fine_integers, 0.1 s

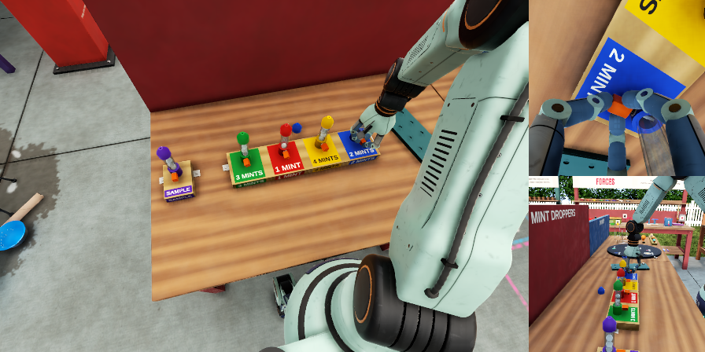R 402 -230 64, 4 0 -100, 100 1 4, 13, tips 0 -13 146, 13 7 146, -13 8 146. Base. Head -14 62. Camera 34 195 685, 45 -11 -88, -24 -97 0
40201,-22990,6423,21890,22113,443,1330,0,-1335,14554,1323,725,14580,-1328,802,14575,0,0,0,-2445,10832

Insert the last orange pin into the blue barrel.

40662,-23002,6426,21897,22104,440,0,0,-345,14055,-86,124,13796,-77,99,13893,3,1,1,-2421,10835
